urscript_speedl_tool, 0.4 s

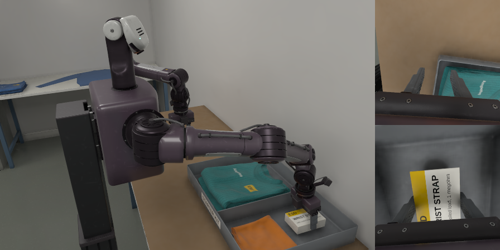R 404 800 896, 13 99 4, 30 0 -95, 79. L -55 622 1280, 0 100 0, 93 0 36, 51. Base. Camera 1645, -2 40 92, 100 5 0

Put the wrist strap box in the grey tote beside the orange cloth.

speedl(in_tool([-0.003, 0.000, 0.019, 0.00, 0.00, 0.00]), a=5) # right
rq_move(81) # right
speedl(in_tool([0.000, 0.000, 0.000, 0.00, 0.00, 0.00]), a=5) # left
rq_move(138) # left
set_base([0.000, 0.000, 0.000])
